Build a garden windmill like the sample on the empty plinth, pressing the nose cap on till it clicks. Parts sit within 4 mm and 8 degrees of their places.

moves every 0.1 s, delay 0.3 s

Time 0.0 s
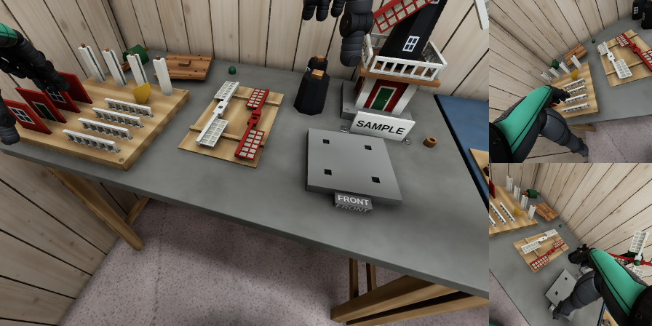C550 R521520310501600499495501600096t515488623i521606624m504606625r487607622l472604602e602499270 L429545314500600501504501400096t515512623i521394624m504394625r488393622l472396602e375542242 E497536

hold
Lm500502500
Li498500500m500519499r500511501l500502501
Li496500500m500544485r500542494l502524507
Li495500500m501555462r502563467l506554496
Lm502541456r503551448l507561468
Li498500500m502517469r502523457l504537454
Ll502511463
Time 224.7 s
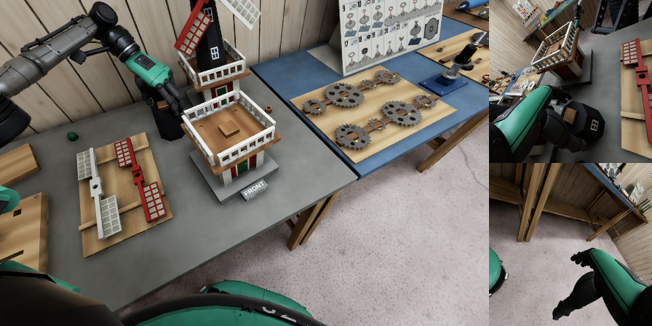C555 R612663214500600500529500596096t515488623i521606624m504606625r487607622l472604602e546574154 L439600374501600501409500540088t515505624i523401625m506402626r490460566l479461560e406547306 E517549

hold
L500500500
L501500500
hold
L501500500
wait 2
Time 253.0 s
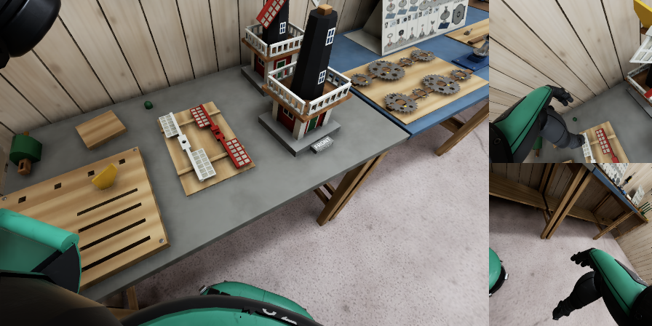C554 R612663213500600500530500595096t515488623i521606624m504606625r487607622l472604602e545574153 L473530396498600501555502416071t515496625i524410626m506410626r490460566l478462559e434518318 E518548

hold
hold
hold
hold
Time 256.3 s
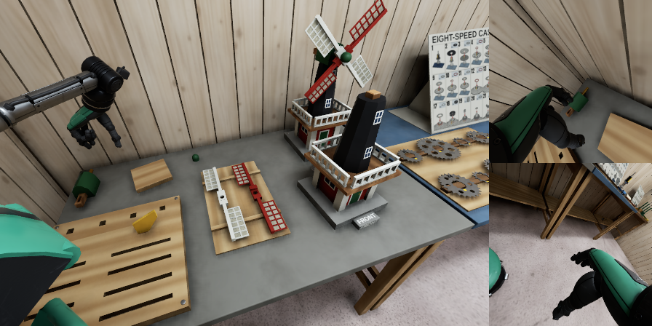C540 R606667189500600500548500588096t515488623i521606624m504606625r487607622l472604602e529579143 L393584382500600501600500492071t515496625i524410626m506410626r490460566l479462559e392538298 E529534

L458533495500487500500
L465533496500490501500
L474532497501494501500
L486529498
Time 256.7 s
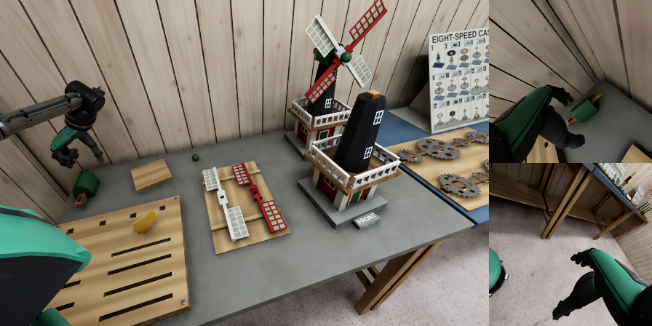C540 R606667189500600500548500588096t515488623i521606624m504606625r487607622l472604602e529579143 L373598380501600500599499514071t515496625i524410626m506410626r490460566l479462559e392540298 E529534

L495525499e505504507
L500522500500500500500
L501519500
L500513500
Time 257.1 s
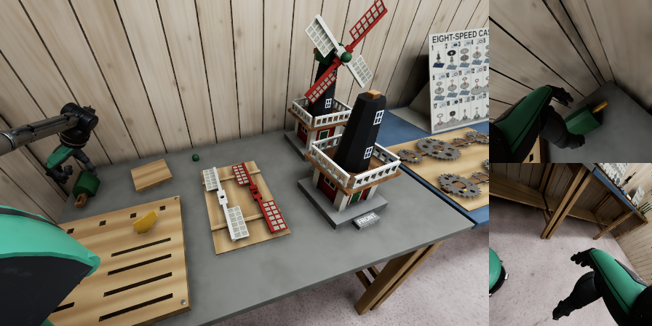C540 R606667189500600500548500588096t515488623i521606624m504606625r487607622l472604602e529579143 L362611378501600501597499524071t515496625i524410626m506410626r490460566l479462559e394543301 E529534

hold
hold
hold
L500503499t500497500i500503500m500503500
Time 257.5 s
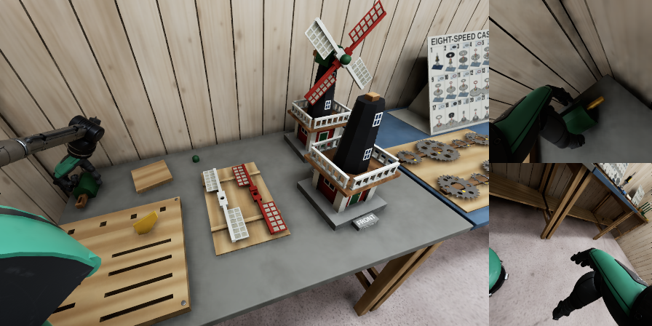C540 R607668189500600500548500588096t515488623i521606624m504606625r487607622l472604602e529579144 L361620379501600501597499524071t515496625i524410626m506410626r490460566l479462559e397546303 E529534

L500506499t500495500i500501500r500500499l500499500
L500505500t500499500m500502500r500499500
Lt500496500i500503500m500505500
Lt500496500r500500501
Li500503500m500505500
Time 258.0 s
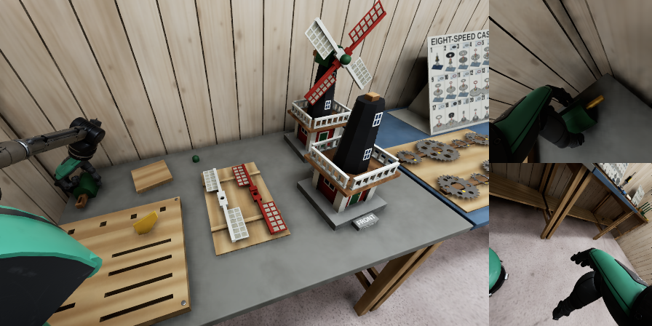C540 R607668189500600500548500588096t515488623i521606624m504606625r487607622l472604602e529579144 L361622378500600501597499524065t515493625i524412626m506413626r490460566l478461559e397546303 E529534

Lt500496500i500504500m500505500
Lt500496500m500506500
Li500504500m500506500
Lt500497500i500505500m500502500
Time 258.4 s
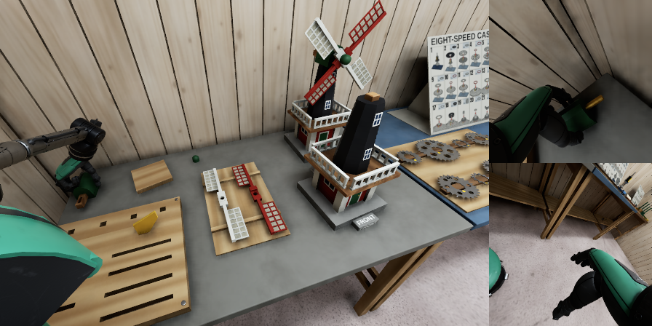C540 R607668189500600500548500588096t515488623i521606624m504606625r487607622l472604602e529579144 L361622379501600501597499524058t515489625i524415626m506418626r490460566l478461559e397547303 E529534

Lt500501500i500505500m500500499
Li500506500
Li500506500
Lt500493499i499503499m500503499r500500499
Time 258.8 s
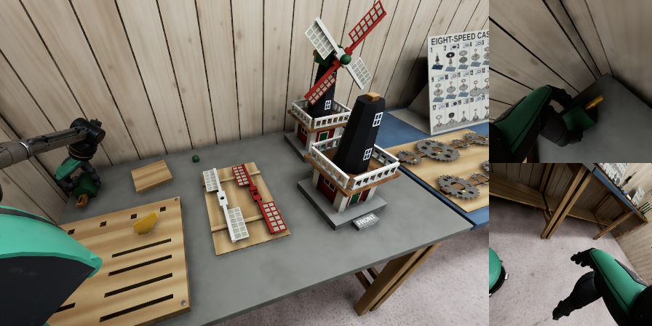C540 R607668189500600500548500588096t515488623i521606624m504606625r487607622l472604602e529579144 L361622379500600501597499524050t515487625i524421626m506422626r490460566l478461559e397546303 E529534

Lt501482498i499506499m500508499r500500497l501500498
Lt502472495i499511498m500512498
Lt502474495i499513498r500500497l501500497
L500498500t502473494i499515497m499514496r500500497
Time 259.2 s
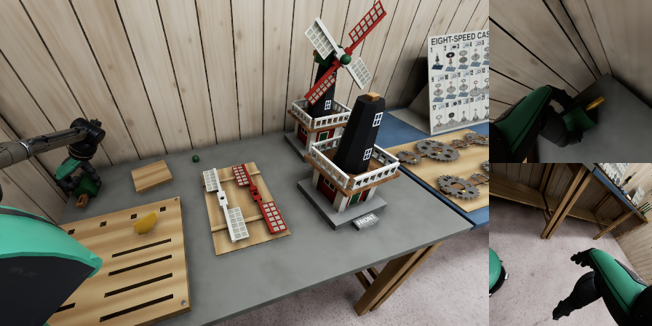C540 R607668189500600500548500588096t515488623i521606624m504606625r487607622l472604602e529579144 L361622379501600501597499524048t515487624i524424626m506423625r490460566l478461559e397546303 E529534

L500491500r500500497l500500498
L500482500r500500497l500500498
L500477499r500500497l500499498
L500478499
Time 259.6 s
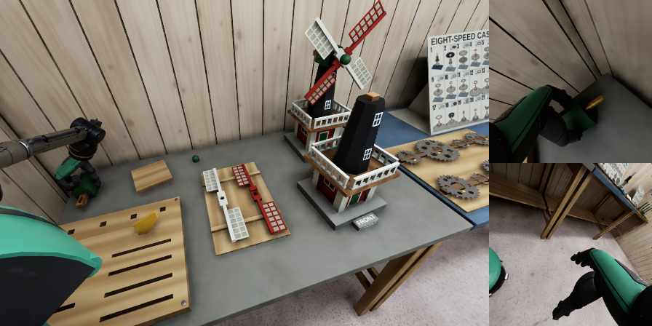C540 R607668189500600500548500588096t515488623i521606624m504606625r487607622l472604602e529579144 L362621379500600501597499524046t515485624i524424626m506424625r490460562l479461556e397546303 E529534

L500486500r500499497l500499498
hold
hold
Lr499499499l500499499
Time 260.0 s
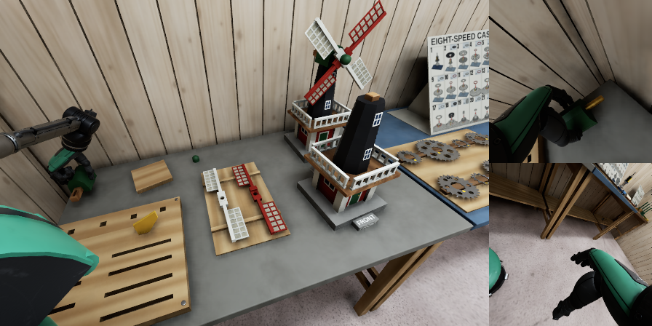C540 R607668189500600500548500588096t515488623i521606624m504606625r487607622l472604602e529579144 L361614378500600501597499524045t515485625i524424625m506424625r490460559l479460554e395544301 E529534

L500498500
R500496500 L500494499
R500489500e501490496 L500488500t501473494r500498499l500500499e500492499
R501481500e502482494 L500481500e500487498
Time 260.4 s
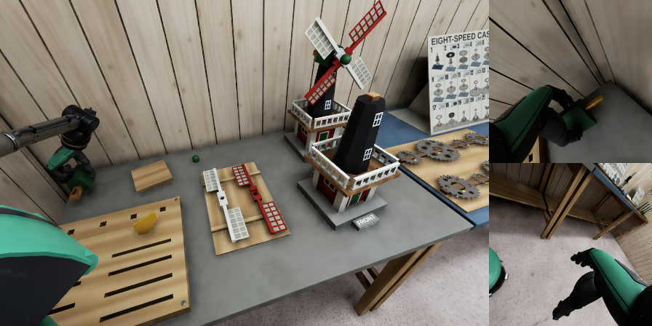C540 R607668189500600500548500588096t515488623i521606624m504606625r487607622l472604602e529579144 L362613378501600501597499524045t515485625i524424625m506424625r490459557l478459552e395543301 E529534

R501475501e502477493 L500474500e500483498
R500476500501500500500e501478494 L500476499e500484498
R500480500e501481496 L501480500e501485499
R500482500e501482497 L500482500e501485499
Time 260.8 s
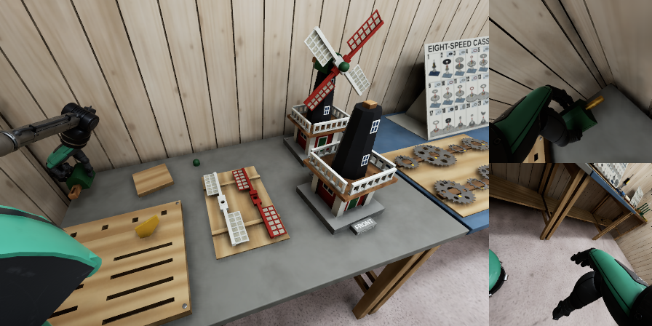C539 R608667191500600500548500588096t515488623i521606624m504606625r487607622l472604602e530580143 L362611380501600501597499524045t515485625i524424625m506424625r490457556l478458551e395545302 E529534

R500483500e502482497 L500482500e501485499
R500482500e502481496 L500481500e501485499
R500482500e502481497 L500482500e502486499
R500481500e502480497 L500480500e502485499
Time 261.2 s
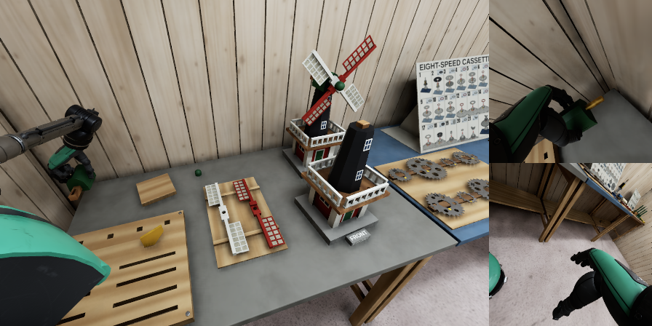C538 R609667194500600501548499588096t515488623i521606624m504606625r487607622l472604602e532580144 L364611383501600501597499524045t515485625i524424625m506424625r490457556l478458551e397547304 E529534

R500480499499500500500e502479497 L501480500e502484499
R500479499e502478496 L500479500e502484499
R500480499e503478496 L500481500e502486499
R500484500e504480497 L500485500e503488500
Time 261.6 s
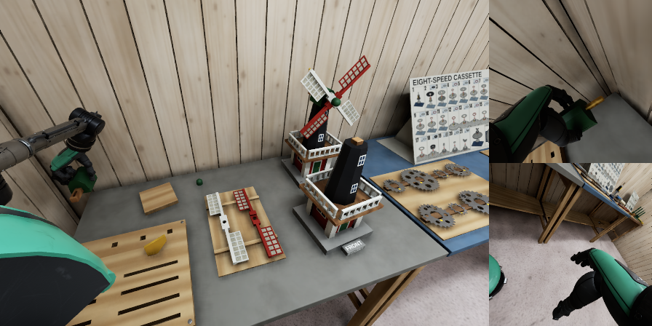C537 R610668196500600501548499588096t515488623i521606624m504606625r487607622l472604602e534581145 L365612385501600501597499524045t515485625i524424625m506424625r490457556l478458551e399550306 E529534

R500491500e504485499 L500491500e504493500
R500497500e503492499 Le503499500
hold
hold
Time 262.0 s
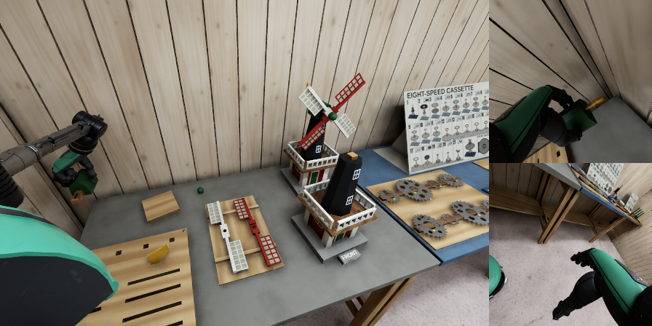C536 R611669197500600500548500588096t515488623i521606624m504606625r487607622l472604602e536581145 L366614387501600501597499524045t515485625i524424625m506424625r490457556l478458551e401553308 E529534

hold
hold
L509490499500501500500
L518481498500503500500
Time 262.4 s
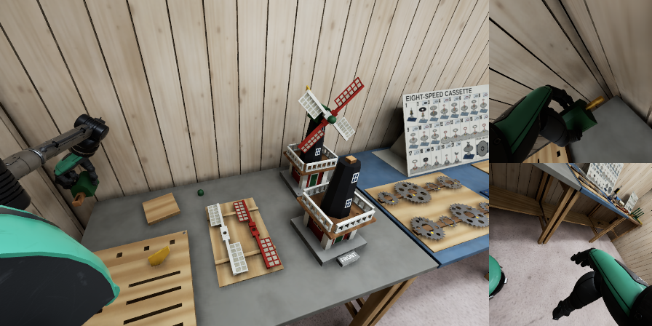C536 R611671197500600500548500588096t515488623i521606624m504606625r487607622l472604602e537581145 L366615387501600501597499524045t515485625i524424625m506424625r490457556l478458551e402554308 E529534

L529477498500509500500
L538478497500514500500
L543480496500517500500
L543482496500519500500
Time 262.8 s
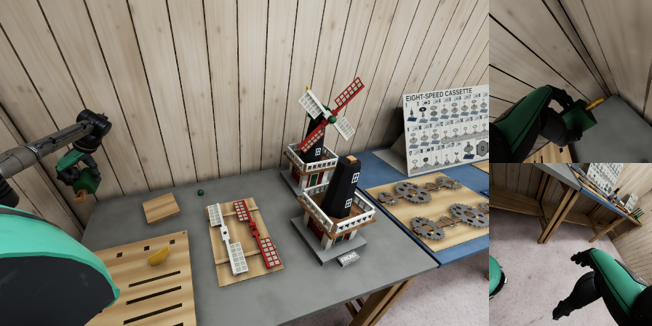C536 R611671197500600500548500588096t515488623i521606624m504606625r487607622l472604602e537581145 L371610386500600501598500521045t515485625i524424625m506424625r490457556l478458551e400552306 E529534

L542483497500520499500
L542484497499519499500
L543485497499519499500
L543485497500519500500
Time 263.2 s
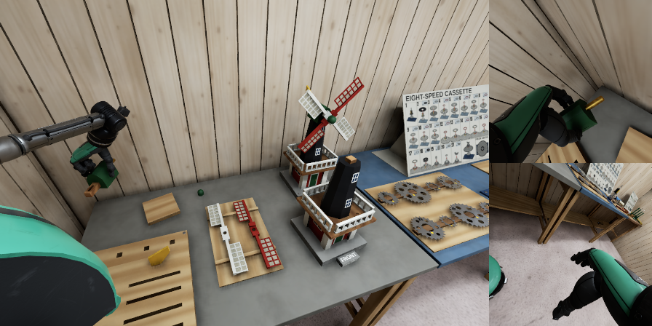C536 R611671197500600500548500588096t515488623i521606624m504606625r487607622l472604602e537581145 L389603385499600502600501495045t515485625i524424625m506424625r490457556l478458551e394545301 E529534

L543486497500520500500
L543486497500519499500
L543487497499519499500
L543487497499519499500
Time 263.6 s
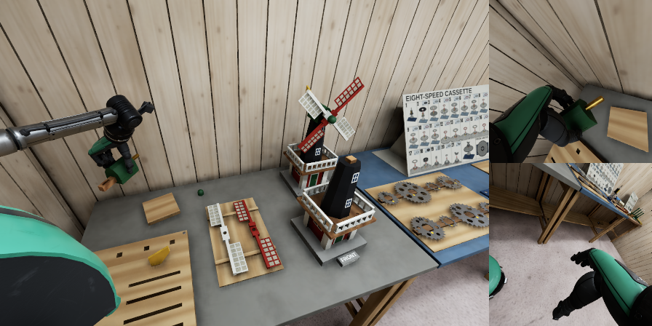C536 R611671197500600500548500588096t515488623i521606624m504606625r487607622l472604602e537581145 L407597384500600501595501468045t515485625i524424625m506424625r490457556l478458551e392541299 E529534

L543488497500519500500
L543488497500519500500
L543488497500519499500t503473494
L543488497500519499500
